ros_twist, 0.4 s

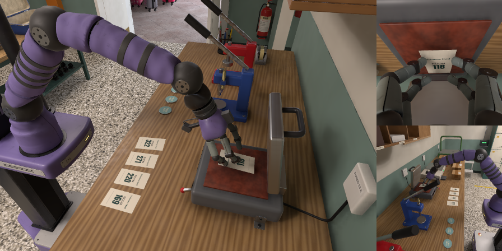R 761 -24 126, 51 0 -86, 0 100 0, 42, tips 19 -29 147, 18 29 146, -18 23 146, -18 -23 146. Camera 758 -495 616, -19 74 -65, 97 25 0

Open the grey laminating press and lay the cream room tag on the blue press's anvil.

twist: {linear: {x: -0.002, y: -0.007, z: 0.000}, angular: {x: 0.00, y: 0.00, z: 0.00}}
gripper: {position: 0.027}
thumb: {thumb_x: 0.000, thumb_y: 0.000, thumb_z: 0.000}
index: {index_x: 0.000, index_y: 0.000, index_z: 0.000}
middle: {middle_x: 0.000, middle_y: 0.000, middle_z: 0.000}
ring: {ring_x: 0.000, ring_y: 0.000, ring_z: 0.000}
